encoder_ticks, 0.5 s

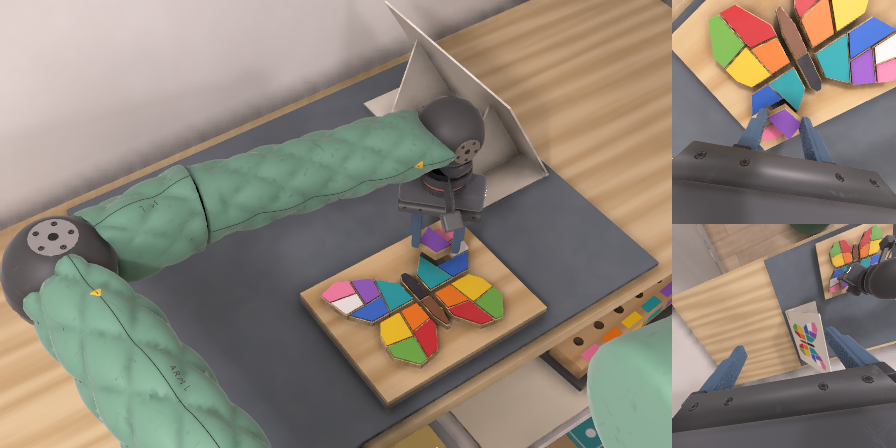R joints -19 131 33 106 129 -86 33, 666 -391 430, 0 0 -100, 0 100 0, 110. L joints 92 17 -95 107 -90 85 -128, 642 -139 69, 0 0 -100, 63 78 0, 45. Torso joints 559. Camera -71 392 1092, 59 -31 -75, -46 -89 0
1835,3543,2419,3249,3517,1065,2423,110,3098,2237,965,3268,1025,3015,589,45,559

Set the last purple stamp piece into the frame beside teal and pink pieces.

1836,3543,2419,3249,3517,1065,2424,110,3095,2238,963,3268,1022,3014,584,41,559
